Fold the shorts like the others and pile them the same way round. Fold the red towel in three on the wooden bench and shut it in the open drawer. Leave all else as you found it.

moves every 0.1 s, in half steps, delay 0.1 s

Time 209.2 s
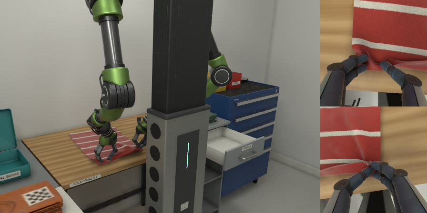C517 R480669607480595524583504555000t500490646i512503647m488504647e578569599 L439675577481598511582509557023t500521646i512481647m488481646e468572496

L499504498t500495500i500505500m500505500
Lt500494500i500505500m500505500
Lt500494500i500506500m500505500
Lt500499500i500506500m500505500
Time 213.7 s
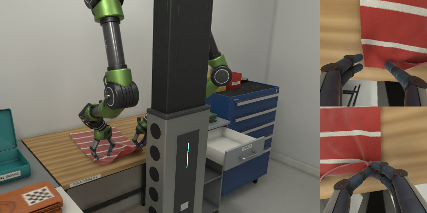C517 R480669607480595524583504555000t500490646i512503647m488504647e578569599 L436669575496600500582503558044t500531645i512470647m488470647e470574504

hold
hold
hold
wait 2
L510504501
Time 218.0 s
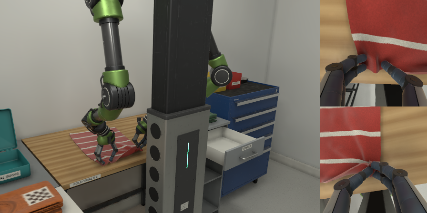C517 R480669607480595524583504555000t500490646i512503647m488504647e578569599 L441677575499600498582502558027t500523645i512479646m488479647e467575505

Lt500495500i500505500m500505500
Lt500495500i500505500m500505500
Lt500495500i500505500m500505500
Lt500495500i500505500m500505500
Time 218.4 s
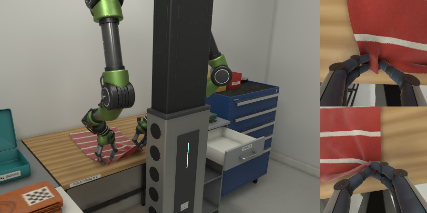C517 R480669607480595524583504555000t500490646i512503647m488504647e578569599 L441677576499600498582502558017t500519646i512484646m488485647e467575505

Lt500501500i500505500m500505500
Lt500501500i500505500m500505500
L500504496i500505500m500505500
Li500505500m500505500
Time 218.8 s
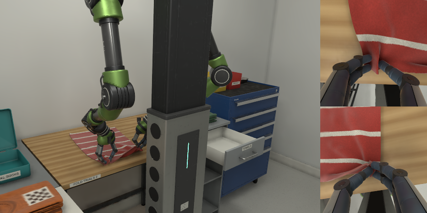C517 R480669607480595524583504555000t500490646i512503647m488504647e578569599 L441677575499600498582502558012t500518645i512489646m488490647e467575505

L501506497i500505500m500505500
Li500505500m500506500
Li500505500m500506500
Li500505500m500506499
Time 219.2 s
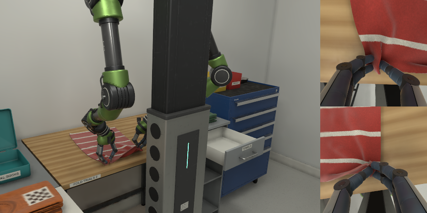C517 R480669607480595524583504555000t500490646i512503647m488504647e578569599 L441677575499600498582502558008t500519645i512493647m488495647e467575505

L501504497i500506500m500505499
Lt500499500i500502499m500503499
Lt500490497i500508496m500508496
Lt500481492i500514492m500515492
L501506497t500476489i500518491m500519490
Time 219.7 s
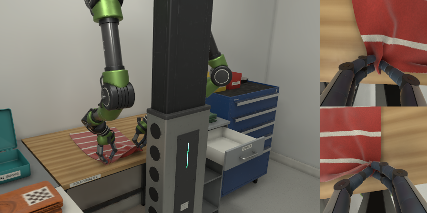C517 R480669607480595524583504555000t500490646i512503647m488504647e578569599 L441677575499600498582502558002t500517645i512497646m488498647e467575505

Li500516491
Li500515492
hold
hold
hold
L501506497
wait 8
L501504497
hold
L501506497
hold
hold
R500492500499500498500 L498494501
R498484501501502497500 L495482503497502499500
R497478502500502496500 L492470507496502498500
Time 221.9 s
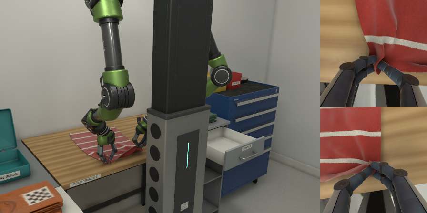C517 R480668607480595524583504555000t500490646i512503647m488504647e578569599 L441676575499600498582502558001t500516644i512499645m488498646e467575505

R493474504500502496500 L490460510495504496500
R491472505500504496500 L487458514494504494500
R491472508500504496500 L485458518494504494500t500479490
R487472510499504494500 L483458519494504494500
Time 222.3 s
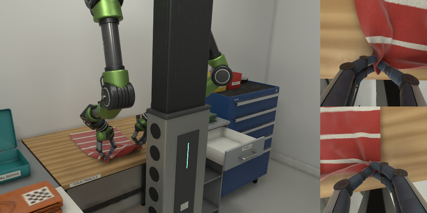C517 R479664607483596524584502554000t500490646i512503647m488504647e579569599 L439670577501600496583502556000t500516644i512499645m488498646e467576506

R485472513499504494500 L481460520494504494500
R482472517497502495500 L477462525493504495500
R481472520497502495500 L475466528492504493500
R478472526495502496500 L473466534489504493500
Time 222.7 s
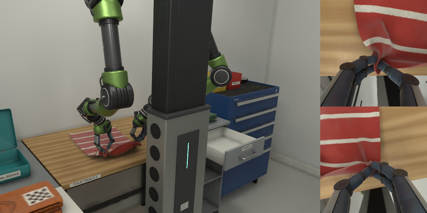C517 R477660610486596523585500553000t500490646i512503647m488504647e577570596 L436664581504600492584501554000t500516644i512499645m488498646e464577510

R474472531493502495500 L469468538489502493500
R468474537493502495500 L466470542489502493500
R464476541493502495500 L463472544489502493500
R463478544493502495500 L461476545489504493500
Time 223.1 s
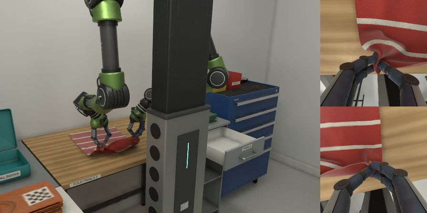C517 R473656614489597520586499552000t500490646i512503647m488504647e573571592 L432659586507599487585501553000t500516644i512499645m488498647e460579516

R461482545493502495500 L461482545489504493500
R465490543493502495500 L463490544489502493500
R466496542493500495500 L466496542490502494500
R470502540491500496500 L470502540490500494500
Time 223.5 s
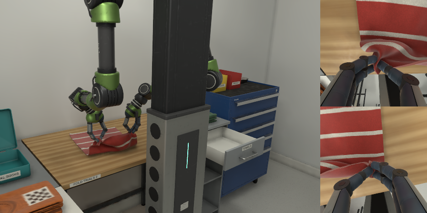C517 R466653622492598515586499551000t500490646i512503647m488504647e562575590 L425656594512597480586500551000t500516644i512499645m488498647e451580529

R473506541 L472506539491500496500
R474512540494500497500 L473510538493500495500
R478516538493500495500 L477512536494500497500
R477518536493500495500 L478516533494500497500
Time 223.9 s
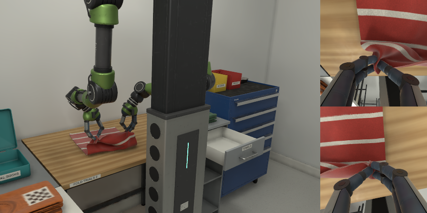C517 R462655628494599511586500551000t500490646i512503647m488504647e553578592 L420657600515596475586500551000t500516644i512499645m488498647e444579539

R480520534494500497500 L479518532494500497500
R481522531495500496500 L483520530495500496500
R485522529496500498500 L485518527496500498500
R489514520496500498500 L489514518
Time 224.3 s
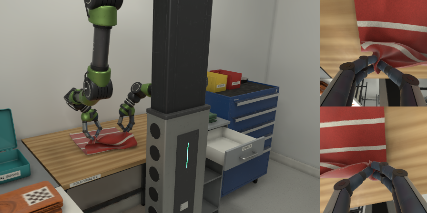C517 R458658634496600507586499551000t500490646i512503647m488504647e545579595 L417660606517594471586500551000t500516644i512499645m488498647e438577547

hold
L499502503500500500500
hold
hold
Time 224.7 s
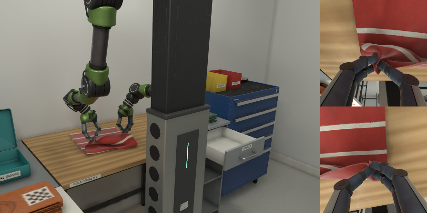C517 R457660636497600506586499551000t500490646i512503647m488504647e543579596 L416662608517594470586501551000t500516644i512499645m488498647e437577549

R500500500
R500500500
R499502503 L500500500499500498500
R496508509 L500500500496500498500
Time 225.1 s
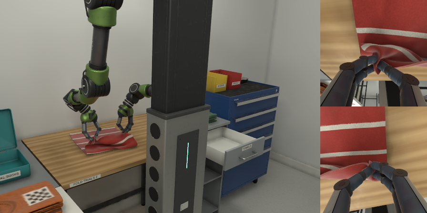C517 R457660636497600506586499551000t500490646i512503647m488504647e543579596 L416662608517594470586501551000t500516644i512499645m488498647e437576550

R494512513 L501502502494500497500
R490518519497500499500 L500504504493500495500
R490520522 L501506506493500495500
R488524523 L501506506492500493500
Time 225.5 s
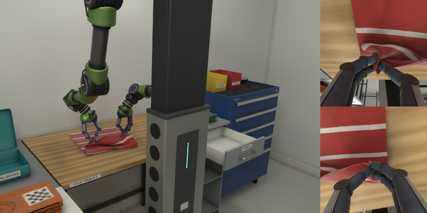C517 R456662638497600505586500551000t500490646i512503647m488504647e539580598 L416662608519593467586500551000t500516644i512499645m488498647e435575553

R488526523497500499500 L499508507490500494500
R488526523 L501510506489500493500
R488526523497502499500 L499510507489500493500
R488528523497500499500 L501510506489500493500
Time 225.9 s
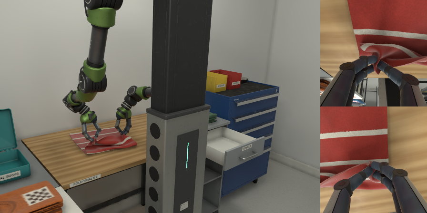C517 R453666642498600504586500551000t500490646i512503647m488504647e534580602 L416664609523590462586500551000t500516644i512499645m488498647e430572560

R490528522496500498500 L501512506489500493500
R489528520496500498500 L501512506490500494500
R492526518 L501512506490500494500
R491524517497500499500 L501512506491500496500
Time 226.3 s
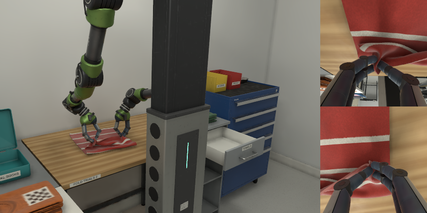C517 R451671646499600501586500551000t500490646i512503647m488504647e529580606 L416666610526586457586500551000t500516644i512499645m488498647e425567569

R495518512 L502508503494500497500
R497510506
L502498496
hold
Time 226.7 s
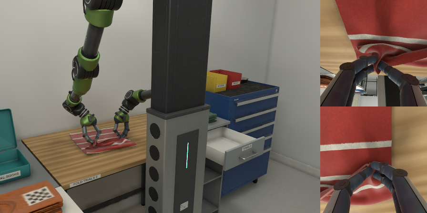C517 R450674648499600500586500551000t500490646i512503647m488504647e526579608 L416668611528584453586500551000t500516644i512499645m488498647e420561576

hold
hold
hold
hold
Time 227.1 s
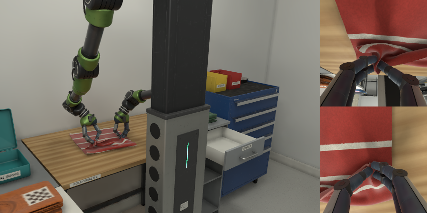C517 R450674648499600500586501551000t500490646i512503647m488504647e526579608 L416668611528584454586500551000t500516644i512499645m488498647e420562575

R500498500 Le497498506
Re500510500 Le507518492
Re503518498 L501496497e515538478
Re508532493 Le526562460
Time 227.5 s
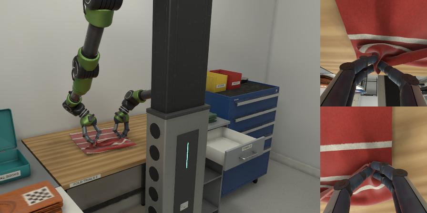C517 R450674648499600500586501551000t500490646i512503647m488504647e526580608 L416668611528584454586500551000t500516644i512499645m488498647e421563575

Re513544490 Le532580452
Re513548490 Le528578456
Re513550490 Le523574464
Re511552491 Le520570470
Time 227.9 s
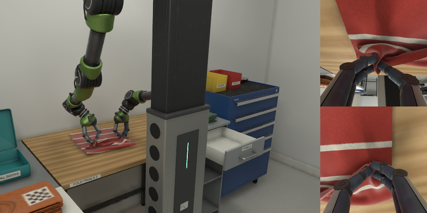C517 R450674648499600500586501551000t500490646i512503647m488504647e529587606 L416668611528584454586500551000t500516644i512499645m488498647e426576566

Re511552491 Le517568474
Re509554492 Le515566478
Re510554494 Le512564481
Re508554493 Le511564482
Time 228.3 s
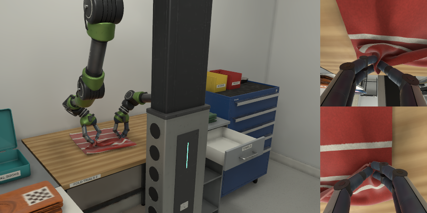C517 R450674648499600500586501551000t500490646i512503647m488504647e531595604 L416668611528584454586500551000t500516644i512499645m488498647e430587561

Re506554494 Le508562486
R502500499e503548498 Le507554489
Re502538499 L502500499e504540495
Re500528500 Le502528499
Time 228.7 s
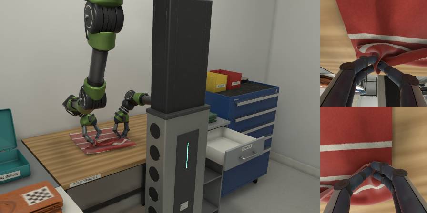C517 R450674648499600500586501551000t500490646i512503647m488504647e532603603 L416667611528584454586500551000t500516644i512499645m488498647e431596559

hold
hold
L501500497
hold
